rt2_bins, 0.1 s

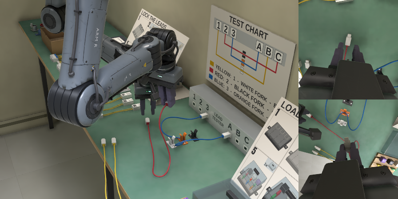R 263 -98 209, 15 6 -99, 56 -83 3, 14. L 269 99 61, 4 15 -99, 97 -26 0, 26. Base. Camera -166 -1064 829, 31 81 -50, 93 -36 0

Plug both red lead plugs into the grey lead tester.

0 128 128 128 128 128 128 255 128 128 124 128 128 128 185 128 128 128
